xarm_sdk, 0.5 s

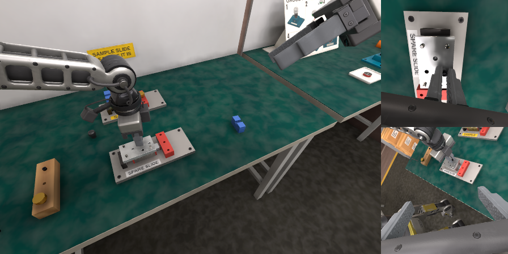R 387 -179 1152, 6 74 -67, 84 -40 -36, 110. L 461 108 886, 1 0 -100, 99 15 1, 9. Base. Camera 120 -8 1285, 68 -7 -73, -10 -100 0
right.set_servo_cartesian([386.6, -178.9, 1152.2, -151.5, -40.3, 45.5])
right.set_gripper_position(850)
left.set_servo_cartesian([460.6, 108.0, 885.7, 179.6, 0.0, 98.6])
left.set_gripper_position(69)
base.move(0.0, 0.0, 0.0)

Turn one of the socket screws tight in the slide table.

right.set_servo_cartesian([386.6, -178.9, 1152.1, -151.5, -40.3, 45.5])
left.set_servo_cartesian([460.8, 108.1, 885.6, 180.0, -0.1, 74.7])
left.set_gripper_position(0)
base.move(-0.2, 0.0, 0.0)
